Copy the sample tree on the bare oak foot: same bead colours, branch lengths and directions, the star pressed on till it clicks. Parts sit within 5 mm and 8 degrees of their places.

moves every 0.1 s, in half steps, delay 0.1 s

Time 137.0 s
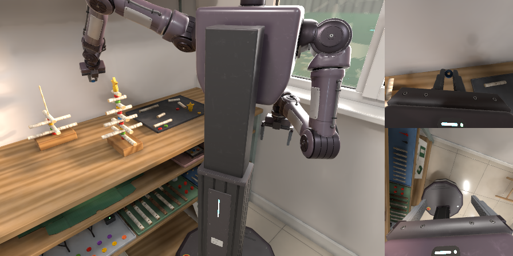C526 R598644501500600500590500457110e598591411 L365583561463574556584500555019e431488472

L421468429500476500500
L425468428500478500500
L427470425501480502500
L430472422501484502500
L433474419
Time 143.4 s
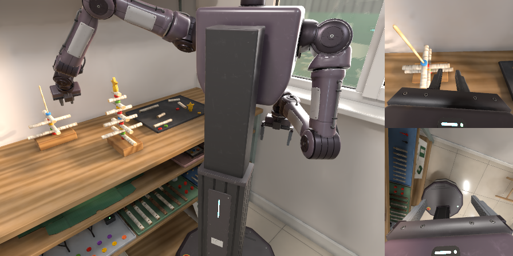C526 R598644501500600500590500457110e598591411 L358598520465574557585500552031e432490462

L579498573502538499500
L578502577500536500500
L575506581500536500500
L576508584500538500500
L576508584500538500500
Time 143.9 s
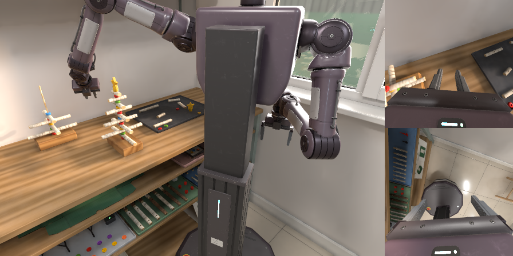C526 R598644501500600500590500457110e598592411 L377598539485574565597500523031e431488470

L576510582500536500500
L573512581500536500500e487520543
L571516580500536500500
L569518580502536499500
L569520580500536500500
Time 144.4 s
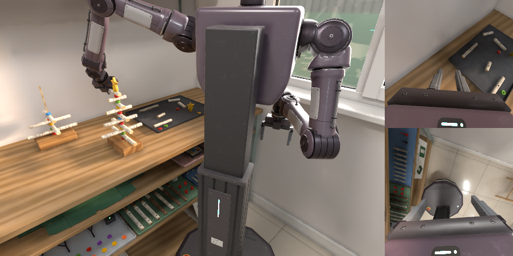C526 R598644501500600500590500457110e598592411 L399603565511574566599500484031e428493485

L569524580500536500500
L568528578500536500500
L566532577500536500500
L565536575500536500500
L562542572500536500500
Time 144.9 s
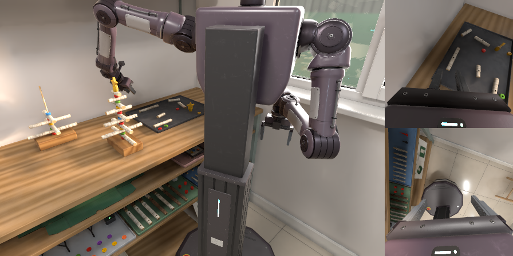C526 R598644501500600500590500457110e598592411 L417611587533574558587500451031e427505503

L557550569501536502500
L551558562502534501500
L544568552500526500500
L534566538500516500500
L521556521
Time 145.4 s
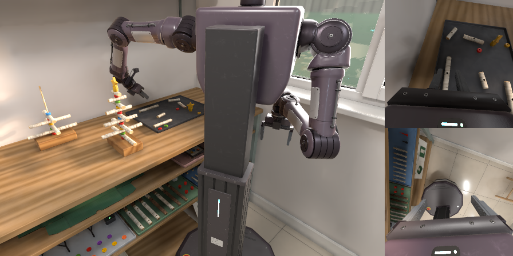C526 R598644501500600500590500457110e598591411 L431628605549574546569499428031e432527519

L509540508
L502522499
L501510498
hold
hold
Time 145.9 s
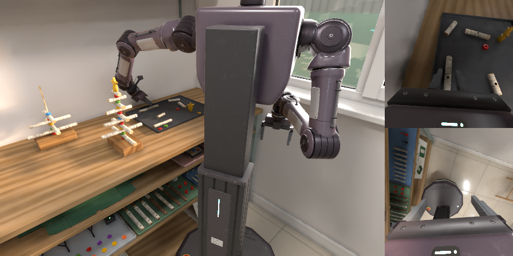C526 R598644501500600500590500457110e598591410 L433636607549574546568500427031e435534522

hold
hold
hold
L499496496
hold
hold
L501496498
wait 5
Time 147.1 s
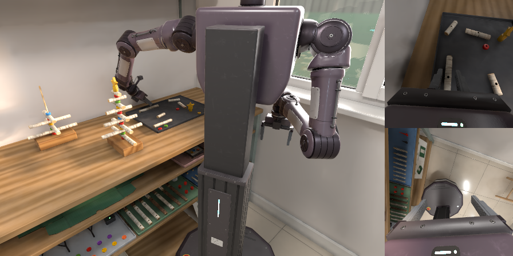C526 R598644501500600500590500457110e598591411 L433636607549574546568500427031e435534522

L501512496
L501524496
L501528498500502500500
L499524498
L501516498
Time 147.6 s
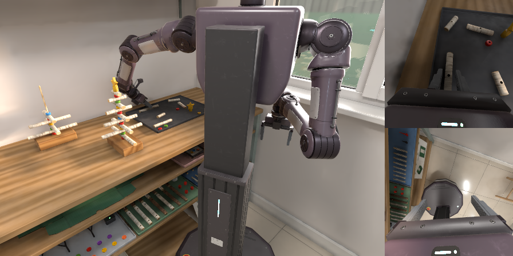C526 R598644501500600500590500457110e598591411 L432642607549574545568500426031e438540524

L501508498
hold
L501498496
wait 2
L501496498500500500469
hold
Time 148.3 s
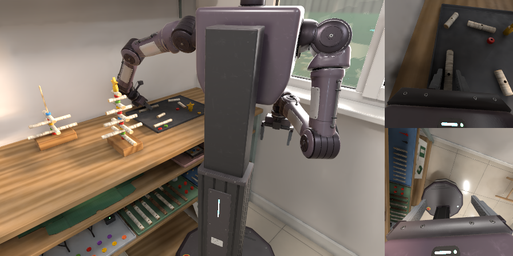C526 R598644501500600500590500457110e598591411 L432643607549574545568500426031e439542524

hold
hold
hold
hold
L501494498
L499476498
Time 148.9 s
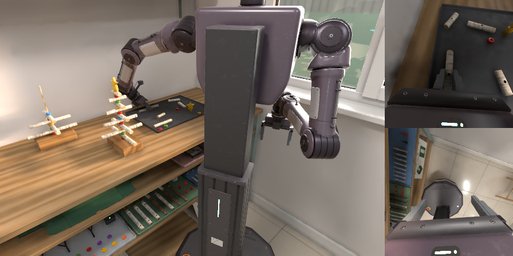C526 R598644501500600500590500457110e598591411 L432643607549574545568500426019e438542524

L494452493
L476432480500498500500
L458424468500494500500
L457432465500482500500
L466446468502470499500
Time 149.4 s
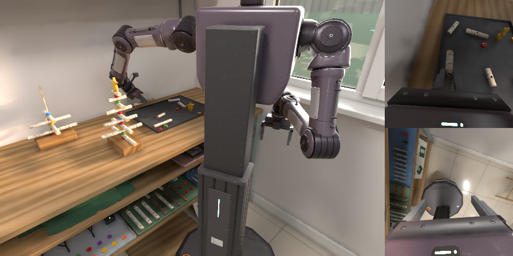C526 R598644501500600500590500457110e598591410 L425627602546575548573500431019e431524517

L472456468502464499500
L474458468500462500500e487438460
L474460466499462498500e490444457
L473460464499462498500
L473464462500464500500
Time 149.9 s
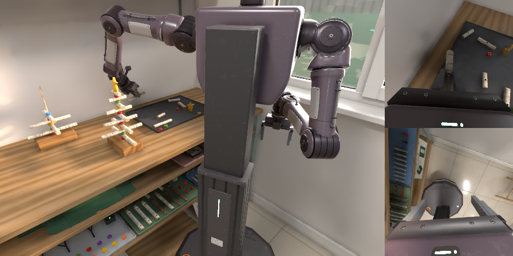C526 R598644501500600500590500457110e598591411 L418617594528574561591500458019e428510508

L475464463500464500500
L475464463500462500500
L474464462500462500500
L476466461500464500500
L476466461500464500500
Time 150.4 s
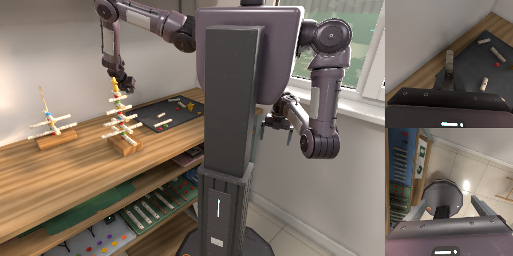C526 R598644501500600500590500457110e598591411 L410607583503574567600500496019e429494496

L474468462500462500500
L474468462500462500500
L476468459500464500500
L476468459500464500500e509476466
L474470460500462500500
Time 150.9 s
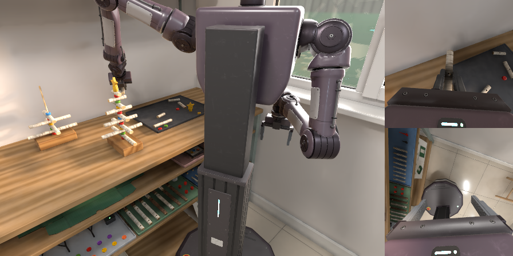C526 R598644501500600500590500457110e598591411 L402599573479574564595500531019e432485487

L474470460500462500500
L476472459500462500500
L476472459500462500500
L473472458500464500500
L473472458501462502500
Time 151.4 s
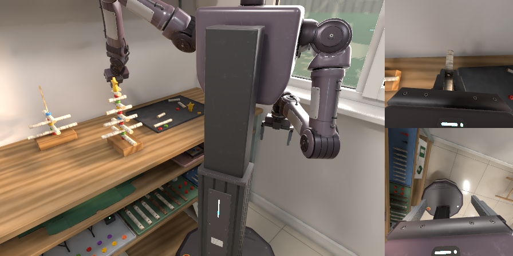C526 R598644501500600500590500457110e598591411 L395591562458574552578499563019e435479480

L473474458501462502500
L473474458498462501500
L473474458498462501500
L473476458500462500500
L471476456500462500500
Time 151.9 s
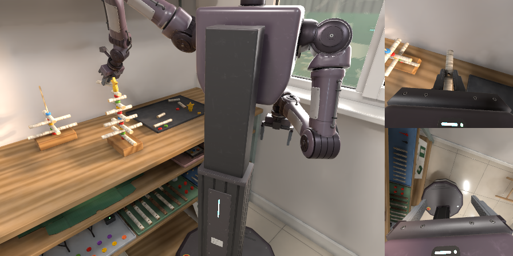C526 R598644501500600500590500457110e598591411 L388585551442574534550500586019e437476478

L469476457500462500500e499502498
L471476458500462500500
L471476458500462500500
L470478459500462500500
L470480459500464500500
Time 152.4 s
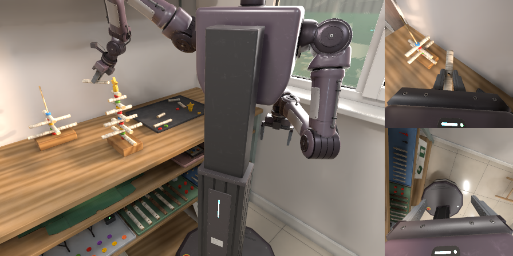C526 R598644501500600500590500457110e598592411 L379579540434574511516500599019e438476478

L468480459500464500500
L468480459500462500500
L467482457500462500500
L466482460500462500500
L464482460498462501500
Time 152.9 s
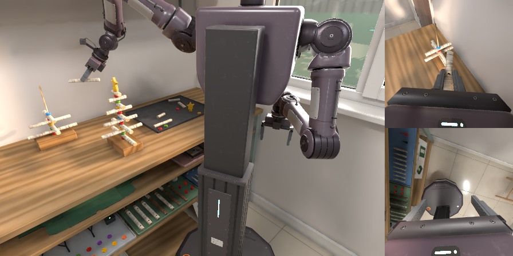C526 R598644501500600500590500457110e598592411 L370574529435575488481499598019e436477482

L462484461498462501500
L460486462500462500500
L456486463500464500500
L454488463500464500500
L450490464501464502500e492526552
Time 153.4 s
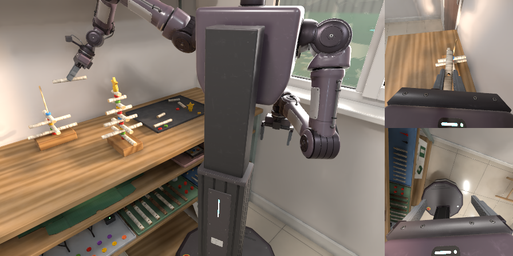C526 R598644501500600500590500457110e598592411 L358571519444575465447500585019e434482491

L443492466501468502500e493530556
L437494470500474500500
L441496475500486500500
L449498481
L467498487501500502500
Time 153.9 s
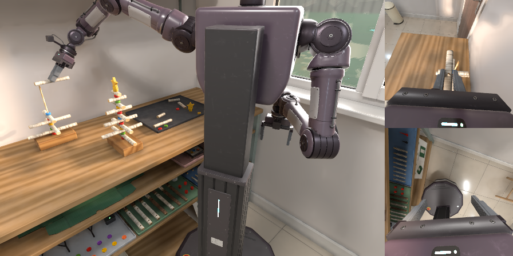C526 R598644501500600500590500457110e598591411 L342570513451575455432500573019e431491502

L483498492
hold
L499498498
hold
hold
hold
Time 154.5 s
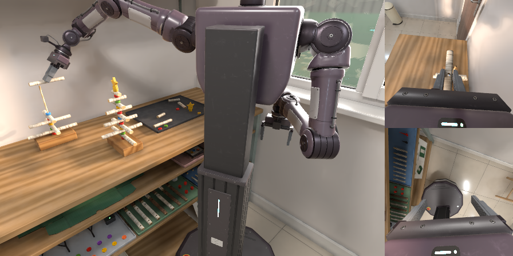C526 R598644501500600500590500457110e598591411 L339570512451574455432500573019e431493503

hold
L503498495
hold
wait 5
L479498493
L460500491
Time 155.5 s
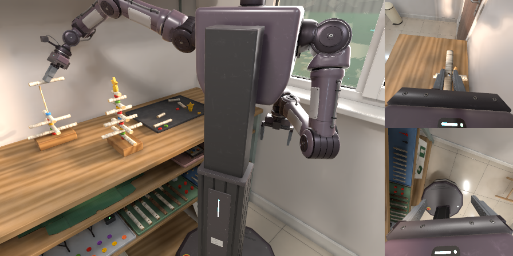C526 R598644501500600500590500457110e598591411 L338570512451574455432500573019e430495504

L458504491
L467506493
L484506494
L498508494
L503512495
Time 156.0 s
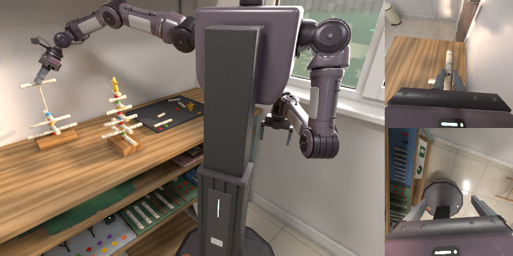C526 R598644501500600500590500457110e598591411 L330572511451574455432500573019e429503509

L503520497
L501536498
L501554498
L503572497
L503580497
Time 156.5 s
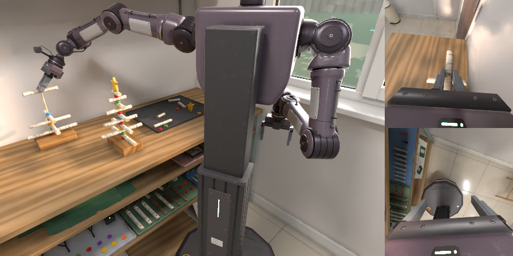C526 R598644501500600500590500457110e598591411 L330583511451574455432500573019e429508510

L501584498
L501580498
L504562499
L503540497
L503522497
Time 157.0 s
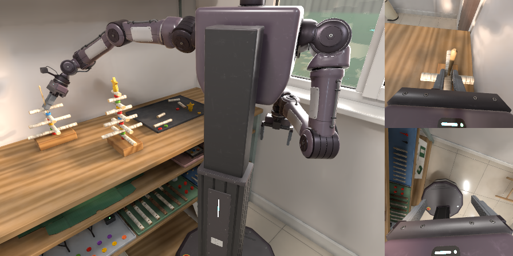C526 R598644501500600500590500457110e598591411 L330604511451574454432500573019e430523515

L503510497
hold
hold
L503498497500500500512
hold
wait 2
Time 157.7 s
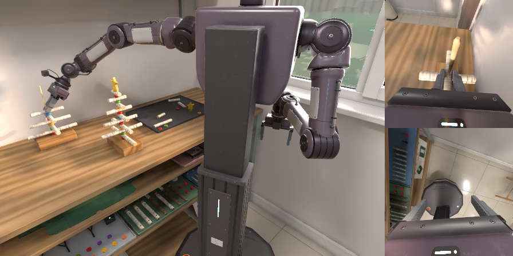C526 R598644501500600500590500457110e598591411 L330606511451574455432500573019e430524515

hold
L501498496
L504496499
L515484510
L533468520
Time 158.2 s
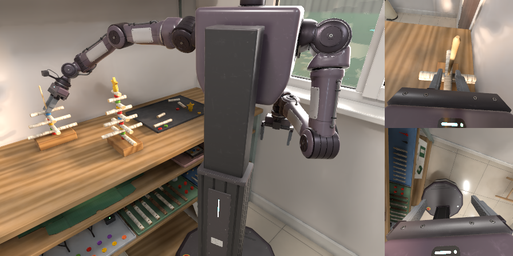C526 R598644501500600500590500457110e598591411 L331605512451574455432500573031e430522515

L555454524503496497500
L571446523505492495500
L580454519507482494500
L585472513508470491500
L591486513506464492500e505490509
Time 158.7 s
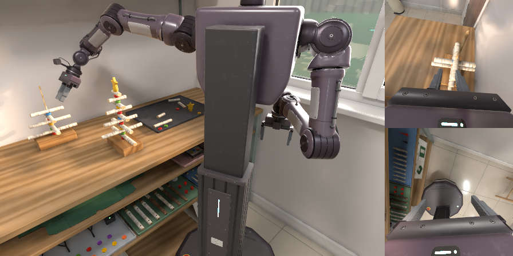C526 R598644501500600500590500457110e598591411 L350593518460579453423500564031e428508508

L596494516505462495500e509486518
L598500516504460499500e510488522
L602504515504458499500e512490528
L602508516501460498500e518488532
L601512517501460498500e521486536
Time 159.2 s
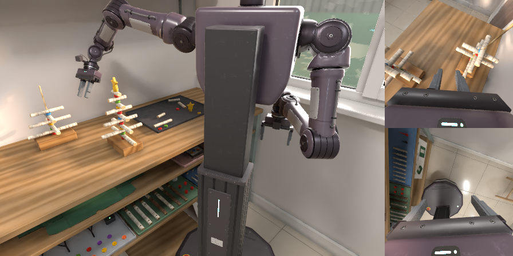C526 R598644501500600500590500457110e598591411 L376593524480581445406500533031e431502513

L601518517502460499500e520488532
L601520519502460499500e514498527
L599522520501460498500e512502521
L597526520501460498500e510506522
L597530520500460500500e509506518
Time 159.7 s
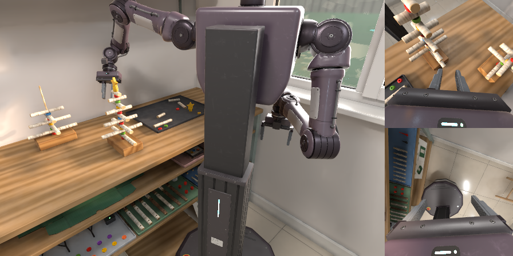C526 R598644501500600500590500457110e598592411 L403599531502582442400500496031e435500520

L595534521500462500500e509506518
L593538519502462499500e506506513
L592540517502462499500e502506506
L592546515502460499500e496514501
L591552513502460499500e488528493
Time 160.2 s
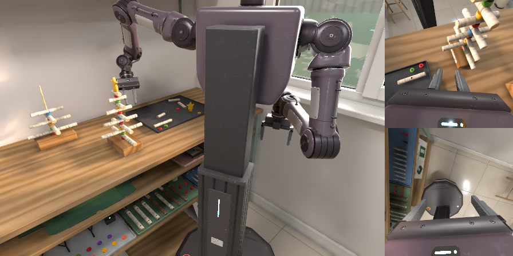C526 R598644501500600500590500457110e598591411 L428611537522582447408499461031e436502522

L590558510502462499500e481540485
L588564504500462500500e477546479
L584570497500466500500
L576568491502472499500
L558558484502484499500
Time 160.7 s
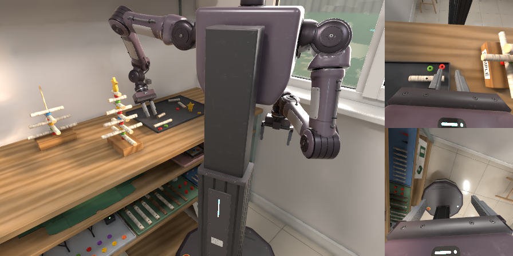C526 R598644501500600500590500457110e598592411 L452629538538582457425500434031e432512518

L541544482
L523526487
L512514492
hold
L501500496
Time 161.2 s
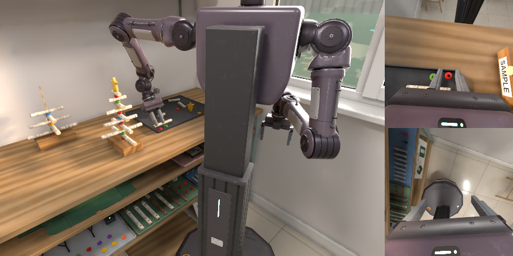C526 R598644501500600500590500457110e598592411 L458637536539582458427500432031e431517518

hold
hold
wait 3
L501512498500500500497
L501524496
L501526496
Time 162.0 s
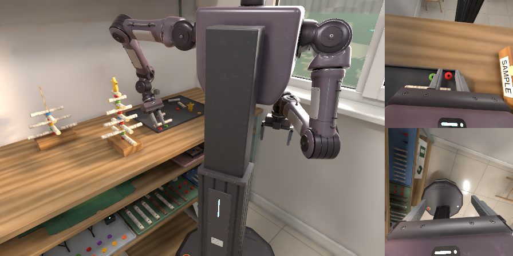C526 R598644501500600500590500457110e598592411 L458639535539582458427500432031e431520518

L499524498
L501516498
L501508498
hold
hold
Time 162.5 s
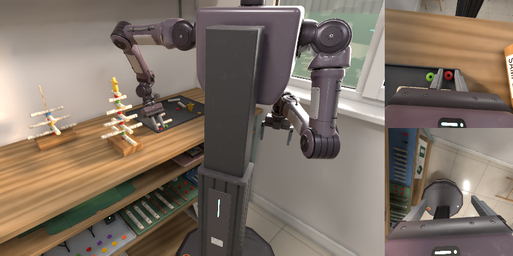C526 R598644501500600500590500457110e598592411 L458643535539582458427500432028e432525518

hold
hold
L499498498501500502472
hold
L501498498500500500500
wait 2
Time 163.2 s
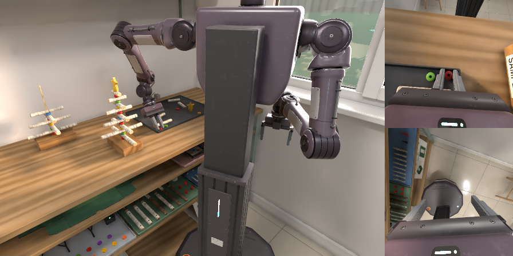C526 R598644501500600500590500457110e598592411 L458643535539582458427500432020e432525518

hold
L501496498
L499476498
L493452498
L473432493500506500500
L450422491500512500500
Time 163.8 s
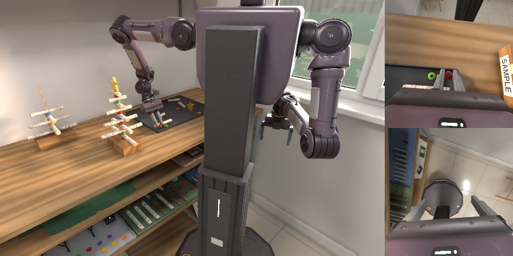C526 R598644501500600500590500457110e598592411 L455635535538582457426500433020e432515518

L432422488500524500500
L421426487499534498500
L415428487498538501500
L413432487498538501500
L410434484500538500500
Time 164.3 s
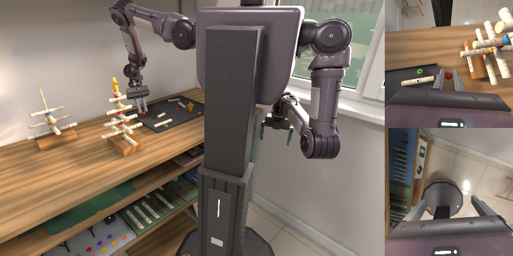C526 R598644501500600500590500457110e598592411 L433615533524582448409500458020e435501520

L408436483500538500500
L406438483500538500500e532460524
L406440483498538501500e534464524
L404442484501538502500e528470519
L401442482500538500500
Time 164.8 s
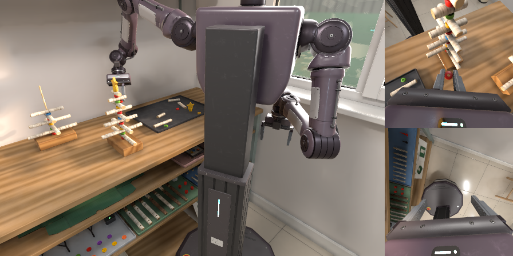C526 R598644501500600500590500457110e598591411 L410600529506582443401500489020e442491524

L401444482500538500500
L403448482501538502500
L403448482501538502500
L403450482500538500500
L405452481500538500500
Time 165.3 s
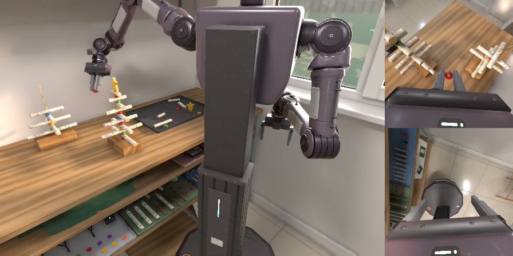C526 R598644501500600500590500457110e598591411 L380584525484582445404501528020e447485525

L407456479501538502500
L407458479501538502500
L409460480501538502500
L413464479501538502500
L417470478500538500500
